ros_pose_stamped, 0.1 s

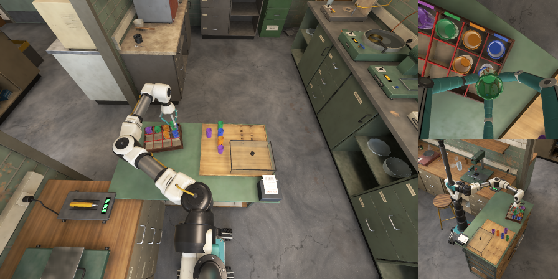R 252 -766 153, 0 0 -100, -100 -6 0, 36, tips 0 -24 198, 23 13 199, -20 12 199. Base. Head -88 58. Camera -20 -82 1078, 2 -52 -85, -100 -3 0
pose: {position: {x: 0.2519, y: -0.7658, z: 0.1529}, orientation: {x: 0.727, y: -0.686, z: -0.001, w: 0.001}}
gripper: {position: 0.0363}
thumb: {thumb_x: 0.0000, thumb_y: -0.0239, thumb_z: 0.1981}
index: {index_x: 0.0229, index_y: 0.0128, index_z: 0.1988}
middle: {middle_x: -0.0203, middle_y: 0.0121, middle_z: 0.1987}
base: {forward: 0.0000, left: 0.0000, turn_left: 0.000}
head: {pan: -1.537, tilt: 1.013}

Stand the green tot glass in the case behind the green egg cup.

pose: {position: {x: 0.3249, y: -0.7458, z: 0.1514}, orientation: {x: 0.728, y: -0.686, z: 0.000, w: 0.000}}
gripper: {position: 0.0214}
thumb: {thumb_x: 0.0000, thumb_y: -0.0097, thumb_z: 0.1940}
index: {index_x: 0.0024, index_y: 0.0003, index_z: 0.1918}
middle: {middle_x: 0.0002, middle_y: 0.0017, middle_z: 0.1918}
head: {pan: -1.536, tilt: 1.013}
